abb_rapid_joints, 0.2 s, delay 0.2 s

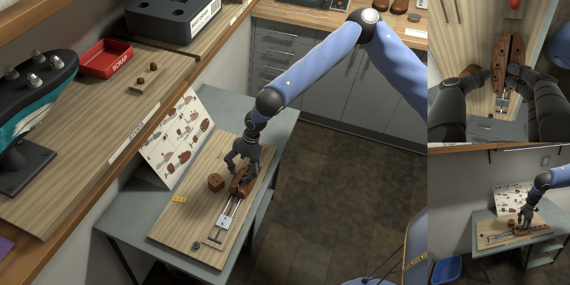R joints 119 30 -119 106 -59 16 -13, 792 -81 98, 12 17 -98, -99 3 -12, 32, tips 0 -27 176, 15 27 178, -15 26 178. Torso joints 552. Base. Camera 536 659 1150, 29 -60 -74, -91 -41 -3
MoveAbsJ [119.1,30.2,-118.7,105.6,-58.9,15.9,-12.5], vmax, fine, tool0;
g_MoveTo 31.9;
Set_thumb [0.0,-27.4,176.5];
Set_index [15.2,27.4,178.0];
Set_middle [-15.2,26.5,178.0];
Set_torso [552.0];
Set_base [0.0,0.0,0.0];

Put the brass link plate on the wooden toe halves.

MoveAbsJ [119.7,30.2,-118.3,105.5,-59.5,16.8,-12.7], vmax, fine, tool0;
g_MoveTo 43.6;
Set_thumb [0.0,-33.1,176.5];
Set_index [15.2,31.2,178.0];
Set_middle [-15.2,32.0,178.0];
Set_base [-0.1,0.1,0.0];
